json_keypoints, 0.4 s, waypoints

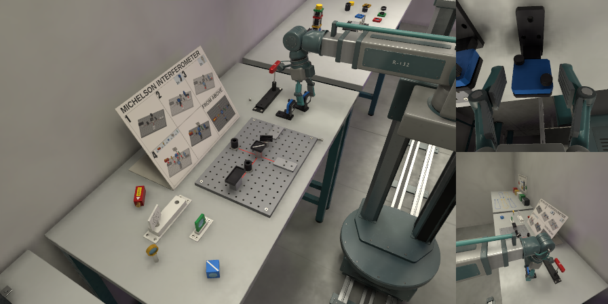R 48 -467 55, 6 29 -96, -98 19 0, 62. Base. Camera 1103 -125 800, -60 -41 -68, -52 85 -6
{"arm": {"points": [41.2, -502.0, 169.5, 88.4, -475.1, 54.8, 7.4, -459.2, 54.9]}, "base": [0.0, 0.0, 0.000]}

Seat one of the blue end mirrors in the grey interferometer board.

{"arm": {"points": [41.2, -501.8, 169.1, 72.1, -471.9, 54.4, 23.6, -462.4, 54.5]}}
